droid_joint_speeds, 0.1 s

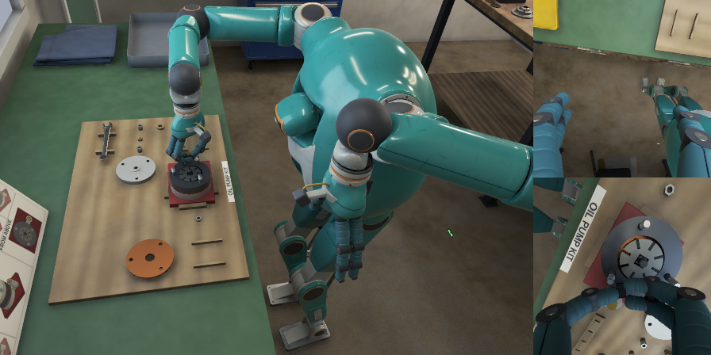R joints 90 42 -70 107 87 -91 54, 412 -45 86, 0 1 -100, 87 49 1, 6, tips 0 -13 130, 12 10 131, -12 10 131. L joints 95 128 -61 134 -57 96 -59, 233 399 265, 1 0 -100, 0 -100 0, 126, tips 0 75 145, 12 -74 147, -12 -74 147. Torso joints 471. Base. Camera 498 779 822, -25 -67 -69, -96 28 7

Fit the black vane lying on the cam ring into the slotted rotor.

[0.05, 0.01, 0.05, 0.00, 0.07, -0.06, 0.01, 1.00, 0.000, 0.000, 0.000, 0.000, 0.000, 0.000, 0.000, 0.000, 0.000, 0.00, 0.00, 0.00, 0.00, 0.00, 0.00, 0.00, 0.00, 0.000, 0.000, 0.000, 0.000, 0.000, 0.000, 0.000, 0.000, 0.000, 0.000, 0.000, 0.000, 0.00]
